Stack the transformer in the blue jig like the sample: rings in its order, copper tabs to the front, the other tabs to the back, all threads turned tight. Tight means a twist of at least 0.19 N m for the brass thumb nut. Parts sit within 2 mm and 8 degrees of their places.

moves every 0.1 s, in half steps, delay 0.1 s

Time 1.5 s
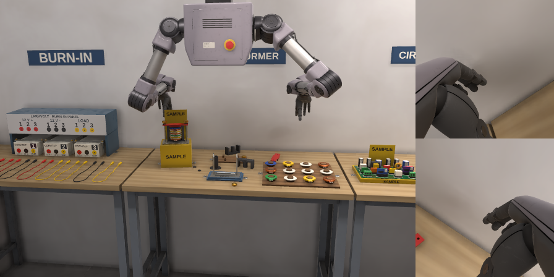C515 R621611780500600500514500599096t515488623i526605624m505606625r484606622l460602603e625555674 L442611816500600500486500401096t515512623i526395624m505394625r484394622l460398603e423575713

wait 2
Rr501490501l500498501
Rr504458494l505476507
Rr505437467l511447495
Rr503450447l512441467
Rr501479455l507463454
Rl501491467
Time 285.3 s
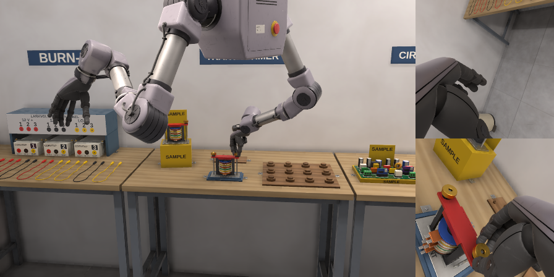C515 R534640712500600499460501592015t514531624i522562625m505560625r488543555l472540551e594560635 L397566560496595468579484442096t515512623i526395624m505394625r484394622l460398603e461554504

R497500499500538500500
R497500499500538500500t508532486
R497500499500538500500
R496500501502530499500
R496500501502518499500
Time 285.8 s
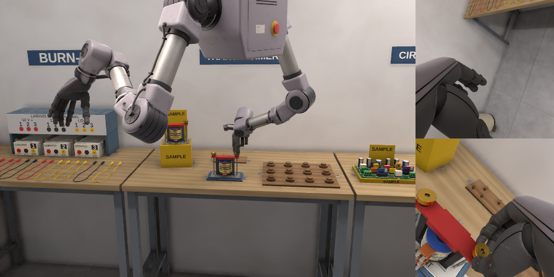C515 R534640712500600500495500600015t516531624i522562625m505560625r488543555l472540551e587563632 L397566560496595468579484442096t515512623i526395624m505394625r484394622l460398603e461554504

R496500501500508500500
hold
hold
R496500501500506500500
R496500501500514500500
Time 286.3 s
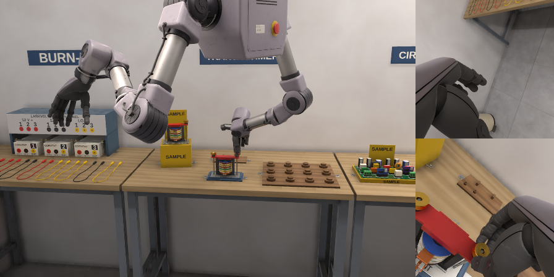C515 R534640712500600500503500600015t516531624i522562625m505560625r488543555l472540551e585564631 L397566560496595468579484442096t515512623i526395624m505394625r484394622l460398603e461554504

R496500501500524500500
R496500501500532500500t505532486i498481493
R496500501500538500500
R496500501500538500500
R496500501502540499500
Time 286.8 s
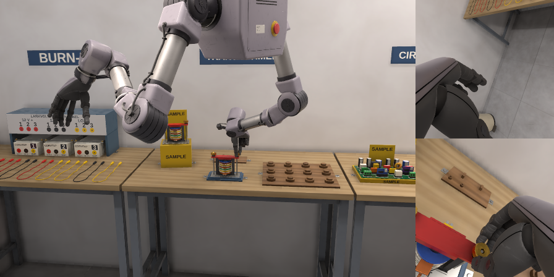C515 R534640712500600500527500596015t515531624i522562625m505560625r488543555l472540551e580566631 L397566560496595468579484442096t515512623i526395624m505394625r484394622l460398603e461554504

R497500502501538497500
R497500502499538498500
R497500502500540500500
R497498502500540500500
R497498502500540500500
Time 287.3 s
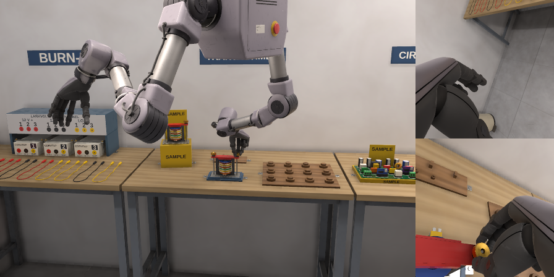C515 R534640712500600500560500580015t515531624i522562625m505560625r488543555l472540551e571568633 L397566560496595468579484442096t515512623i526395624m505394625r484394622l460398603e461554504

R497500502500538500500
R497500502499538498500
R498498501499538498500
R498498501500540500500
R498500501500540500500
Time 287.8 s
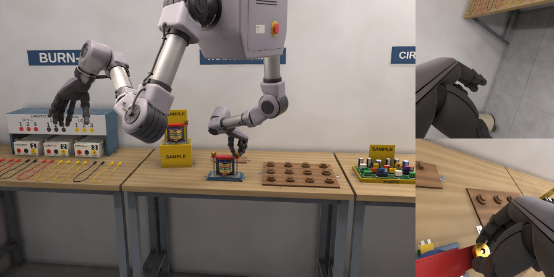C515 R534640712500600500584500554015t515531624i522562625m505560625r488543555l472540551e563569638 L397566560496595468579484442096t515512623i526395624m505394625r484394622l460398603e461554504

R499500503500538500500
R499498503500538500500
R499498503499538498500
R499500503499540498500
R499500503500540500500
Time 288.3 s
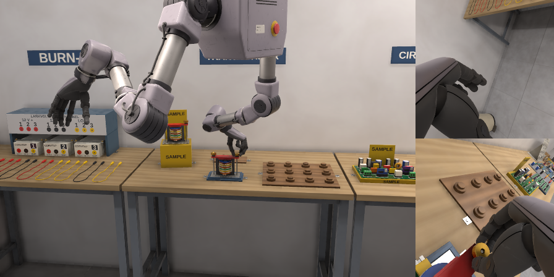C515 R534640712500600500597500523015t515531624i522562626m505560625r488543555l472540551e557569645 L397566560496595468579484442096t515512623i526395624m505394625r484394622l460398603e461554504

R499498503500538500500
R499498503500538500500
R501498502500534500500
R501498502500524500500
R501500502499514498500
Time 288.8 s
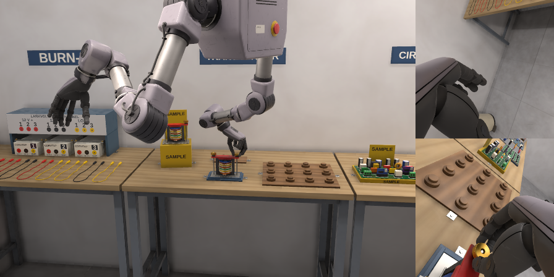C515 R534640712500600501599500485015t514531624i522562625m505560625r488543555l472540551e553568652 L397566560496595468579484442096t515512623i526395624m505394625r484394622l460398603e461554504

hold
hold
hold
Rt504517495i499491497m500493497
R500498500500498500500t500499500i500499500m500499500
R500500500500490500500i500501500m500501500
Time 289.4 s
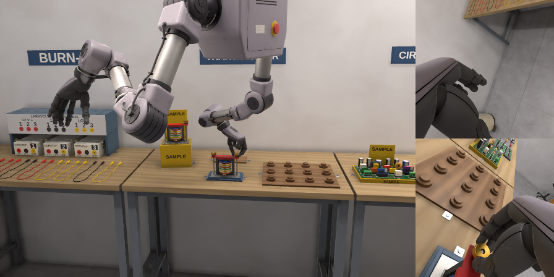C515 R534640712501600500598499479015t514531624i522562625m505560625r488543555l472540551e552567654 L397566560496595468579484442096t515512623i526395624m505394625r484394622l460398603e461554504

R498500501500482500500
R498500501500464500500t500501500i500501500m500501500
R498500501499442503500t501500500i500501500
R500500500499420503500t500496499i500504499m500505499r500500501
R498500501500406500500t501495500i501506499m500507499r500498505l500499504
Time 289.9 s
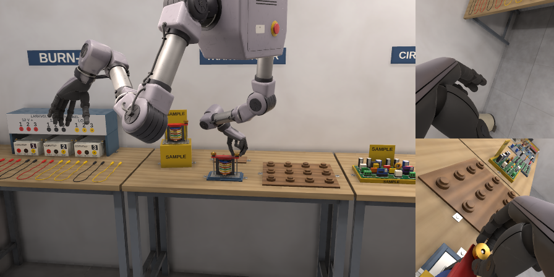C515 R534640712500600500600500508020t514528624i522565626m505563626r488543555l472540551e555568648 L397566560496595468579484442096t515512623i526395624m505394625r484394622l460398603e461554504

R497500499502400499500t501497500i500504500m500506499r500498507l501497505
R499502498503398501500i500501500m500502500r500498507l501498506
R502502496501396502500t500501500r500499505l500499504
R502500499500398500500i500499500r500500503l500500503
R500500500500396500500r500500502l500500502
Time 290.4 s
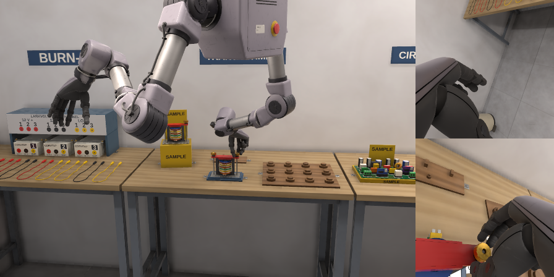C515 R533640712501600500553500585029t515525624i522569625m505569625r489540564l473538557e572568633 L397566560496595468579484442096t515512623i526395624m505394625r484394622l460398603e461554504

R499500498499396503500
R501500497499396503500r500500501
R502500499499400503500
R503500501499408503500
R503498501499414503500
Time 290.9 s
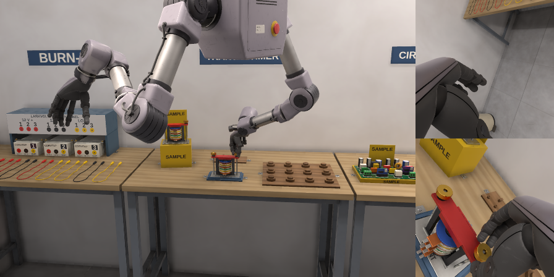C515 R533640712502600500459500591028t515525624i522568625m505569625r489540566l473538559e594560635 L397566560496595468579484442096t515512623i526395624m505394625r484394622l460398603e461554504

R502500499498418501500
R503500501497418499500
R501500502496416501500
R500500500496414501500
R499498498497414502500
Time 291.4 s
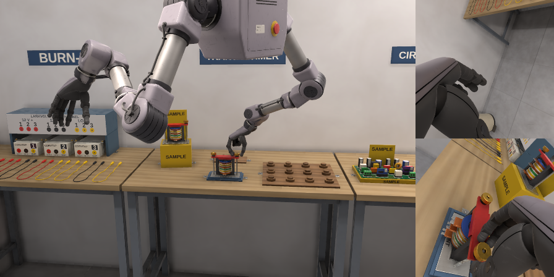C515 R534641712502600501406501533028t515525624i522568625m505569625r489540566l473538559e604552653 L397566560496595468579484442096t515512623i526395624m505394625r484394622l460398603e461554504

R499496498497438502500
R498496501497474502500
hold
hold
hold
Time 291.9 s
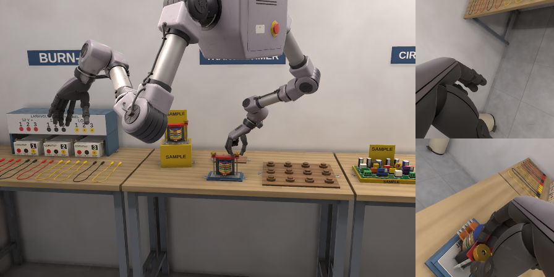C515 R534640712500600501401500489028t515525624i522568625m505569625r489540566l473538559e602549664 L397566560496595468579484442096t515512623i526395624m505394625r484394622l460398603e461554504

Rt500503500i500496500m500497500
Rt500504500i500495500m500496500
Rt500504500i500495500m500496500
Rt500504500i500495500m500496500
Rt500499500i500495500m500496500
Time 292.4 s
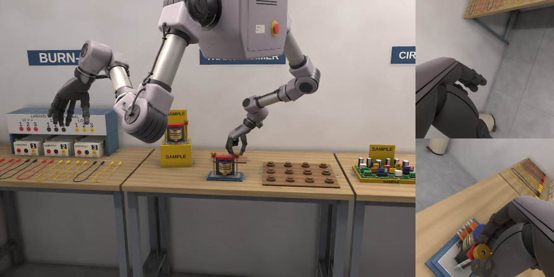C515 R534640712500600500401500490021t515528624i522563625m505564625r489540566l473538559e602549664 L397566560496595468579484442096t515512623i526395624m505394625r484394622l460398603e461554504

Ri499495500m500496500
Rt501510498i500496499m500497499r500500499
Rt503524492i499491496m500493496r500500497l500500498
Rt504534486i499486493m500487493
Ri499485493m500486493r500500497l500500497
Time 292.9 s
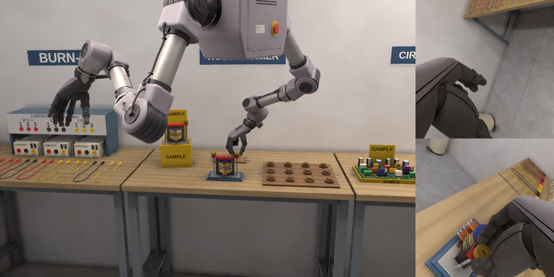C515 R534640712500600500401500490017t515530624i522561625m505562625r489540565l473538559e602549664 L397566560496595468579484442096t515512623i526395624m505394625r484394622l460398603e461554504

R498498501500502500500t504532487i499484494m500485493r500500497
R498498501500504500500l500500498
R498500501500508500500r500500497l500500498
R498500501500514500500l500500498
R498498501500524500500r500501497l500501498
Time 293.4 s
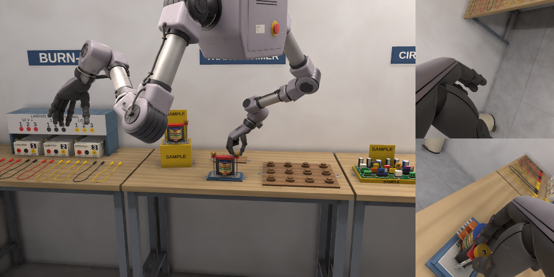C515 R534640712500600500400500494015t514531624i522560625m505562625r489540560l473538555e602549664 L397566560496595468579484442096t515512623i526395624m505394625r484394622l460398603e461554504

R498498501500534500500
R499500503500538500500r500501498l500501498
R499500503502538499500
R498498504502538499500t509532486r500501499l500501498
R499498506503538501500
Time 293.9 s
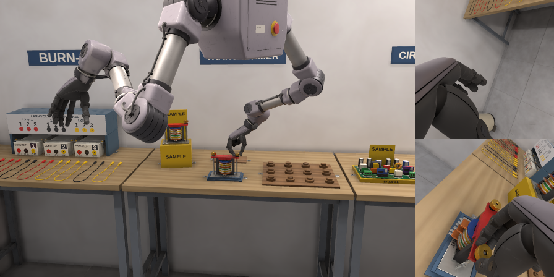C515 R534640711501600499402501522015t510531624i522559625m505563625r488541557l473539552e604550657 L397566560496595468579484442096t515512623i526395624m505394625r484394622l460398603e461554504

R499498506503532501500t513532486r500501499l500501499
R501500504500522500500
R499498503500498500500t516532486m500484493
hold
hold
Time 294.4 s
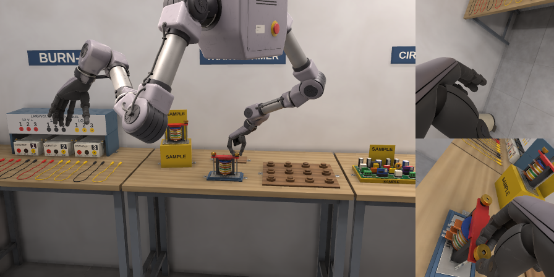C515 R534640712500600500408500539015t510531624i522560625m505561624r488543556l472540551e604552651 L397566560496595468579484442096t515512623i526395624m505394625r484394622l460398603e461554504

R499500498
hold
R499500498500502500500t514533485i499483493m500487494
R499500498500510500500
R499498498500520500500
R498498497500524500500
R498500497500522500500
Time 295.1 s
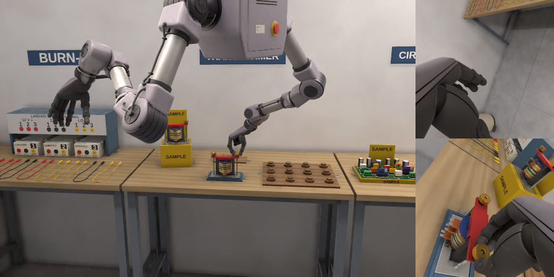C515 R534640712500600500410500544015t511531624i522561625m505561624r488543556l472540551e604553650 L397566560496595468579484442096t515512623i526395624m505394625r484394622l460398603e461554504

R498500497500514500500t515534485
hold
R499500496498504501500
hold
hold
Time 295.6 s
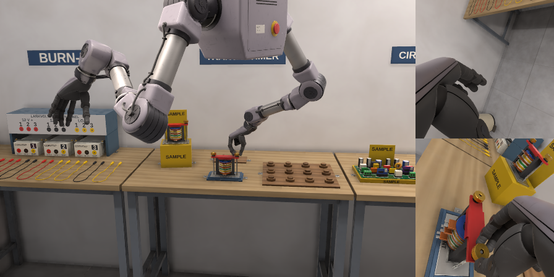C515 R534640712500600500415500553015t511531624i522561625m505560624r488543556l472540551e603554647 L397566560496595468579484442096t515512623i526395624m505394625r484394622l460398603e461554504

Rt516534485m500489495
R497500495
Rt510521493i499488496m500494498
R498500497500502500500t501504499i500498499m500499500
Rt499500500i500500499m500501500
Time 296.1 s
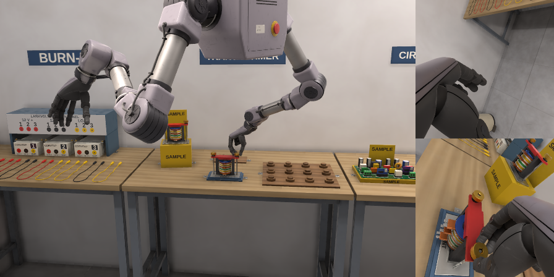C515 R534640712500600500415500553015t513530624i522562625m505558624r488543556l472540551e603554647 L397566560496595468579484442096t515512623i526395624m505394625r484394622l460398603e461554504

R499500498t500499500i500501500m500501500
R500498500500500500500m500501499
R502494499t501500499i500501500m500501499
R502488499499498498500t501500499i500501500m500501499
R503484501m500501500
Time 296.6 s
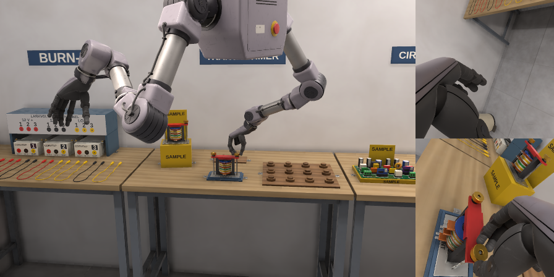C515 R534639712500600500415499553020t511527624i522564625m505562624r488543556l472540551e604553648 L397566560496595468579484442096t515512623i526395624m505394625r484394622l460398603e461554504

R501484502t501499500r500500501l500500501
R500486500t502500501m500501501r500499505l500499504
R500490500t502501501m500501501r500497506l500499504
Rt502502501m500501501r500498507l500499505
Rm500501501r500499505l500499504
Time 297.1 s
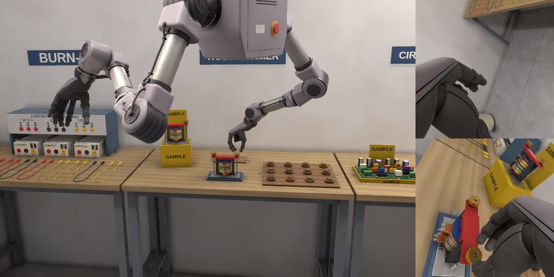C515 R534635713500600500415500552021t513528624i522565625m505563625r488541560l472539554e606551649 L397566560496595468579484442096t515512623i526395624m505394625r484394622l460398603e461554504

Rt501501500r500500504l500499504
hold
R497492499500496500500t501498500i500502500m500502500
R493474500500484500500t500494500i501505500m500506500
R485464503500466500500t500491500i501508500m500509500
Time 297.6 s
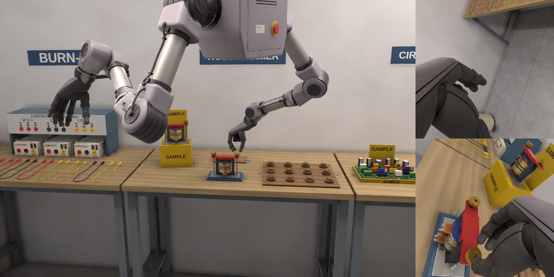C515 R534635712500600500414500552020t515529625i522565625m505564625r489540566l473538559e606551650 L397566560496595468579484442096t515512623i526395624m505394625r484394622l460398603e461554504

R473472506500440500500t500492500i501508500m500508500
R464486507500418500500
R457494507500404500500i500502500
R452496507498396501500
R447496506498392501500
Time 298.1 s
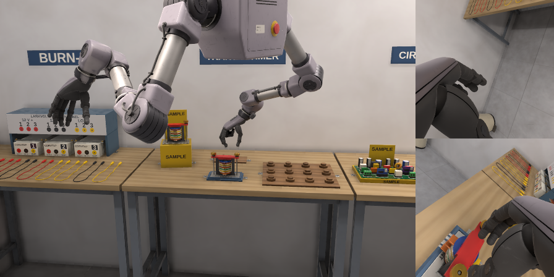C515 R528629713501600501400501503040t515520625i523574625m505574625r489540566l473538559e603547666 L397566560496595468579484442096t515512623i526395624m505394625r484394622l460398603e461554504

R449496507498392501500
R448500505497390499500
R449498507499392498500
R453498505499400498500
R459504503499414498500
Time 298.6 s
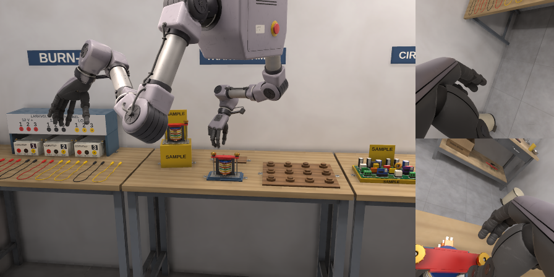C515 R513629715499600501453501411040t515519625i523574625m505574625r489540566l473538559e566558676 L397566560496595468579484442096t515512623i526395624m505394625r484394622l460398603e461555504

R468524502499438498500
R481540500501462497500
R492546498501480497500
R496540498
R500522500
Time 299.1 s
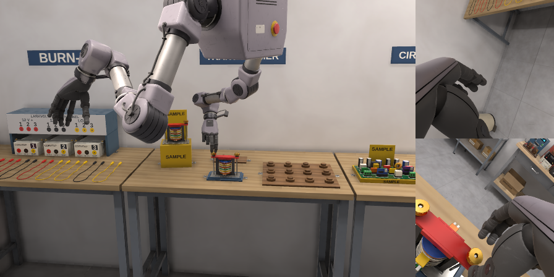C515 R506636716499600500502500400040t515519625i523574625m505574625r489540566l473538559e538555678 L397566560496595468579484442096t515512623i526395624m505394625r484394622l460398603e461554504

hold
hold
R498502501t500502500i500499500m500499500
R500506500t500506500i500496500m500495500
Rt500503500i500499500m500499500
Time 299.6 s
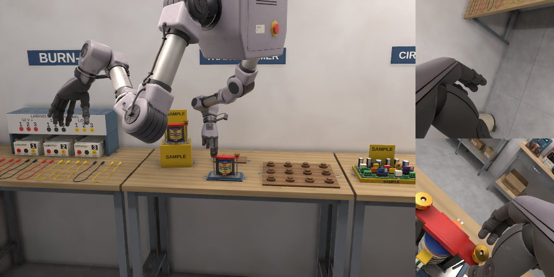C515 R506639716500600500503500400040t515519625i523574625m505574625r489540566l473538559e535554679 L397566560496595468579484442096t515512623i526395624m505394625r484394622l460398603e461554504

R500502500501500497500t500504499i500498499m500498499r500500499l500500499
Rt500502500i500497500m500498500r500500501l500499500
R498498501500500500500t500503500i500498500m500498500r500500499
Rt500502500r500500498l500500499
Ri500499500m500498500r500500501l500500501
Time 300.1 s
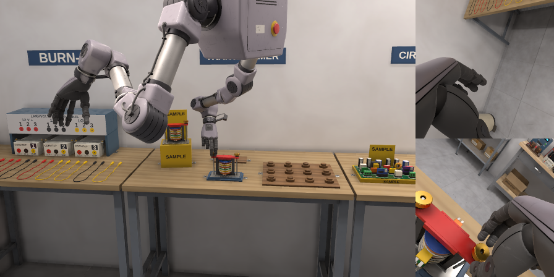C515 R506640716500600500503500400030t515525624i523570625m505570625r489540566l473537559e534554679 L397566560496595468579484442096t515512623i526395624m505394625r484394622l460398603e461554504

Rt500504500i500496500m500495500r500500501l500500501
Rt500504500i500496500m500495500
Rt500504500i500495500m500495500
Rt500499500i500495500m500495500
Ri500495500m500495500
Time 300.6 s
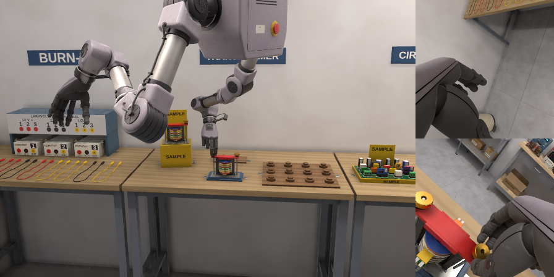C515 R506640716500600500503500400022t515529625i522566625m505564625r489540566l473537560e534554679 L397566560496595468579484442096t515512623i526395624m505394625r484394622l460398603e461554504

Ri500497500m500495500
Rt501513497i500496499m500496498r500500499l500500499
Rt502525493i499492497m500492496r500500497l500500497
Rt504533487i499486495m500487493
Ri499485494r500500497l500500497
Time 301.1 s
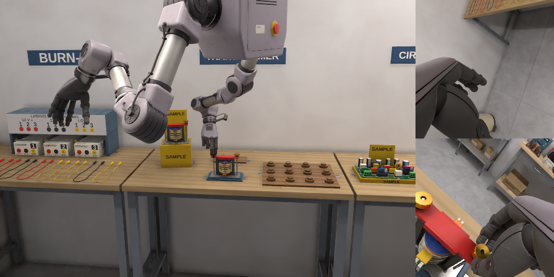C515 R506640716500600500503500400017t514530624i522562625m505561625r489540565l473537558e534554679 L397566560496595468579484442096t515512623i526395624m505394625r484394622l460398603e461554504

R501500497500502500500t505532486i499483493m500484492r500500497l500500498
R501500497500506500500t505533485i499482493l500500498
R501500497500512500500r500500497l500500498
R499500498500516500500
R499500498500526500500i499483494r500501497l500501498
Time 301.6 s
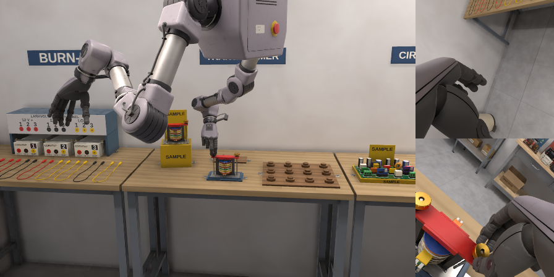C515 R506640716500600500499500400015t513531624i522562625m505560625r489540561l473537555e536554679 L397566560496595468579484442096t515512623i526395624m505394625r484394622l460398603e461554504

R499500498498536501500
R499500498498538501500
R499500498500538500500t508533486r500501499l500501498
R499500498501538502500
R499500498501538502500
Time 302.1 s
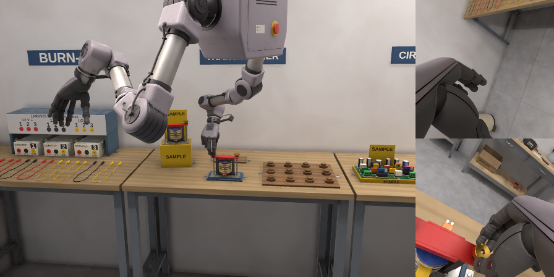C515 R506640716501600500471500404015t512531624i522561625m505560625r488541557l473538553e545557678 L397566560496595468579484442096t515512623i526395624m505394625r484394622l460398603e461554504

R499500498500538500500t508534485r500501499l500501499
R499500498500538500500
R499500498499538503500
R499500498499538503500
R499500498500538500500
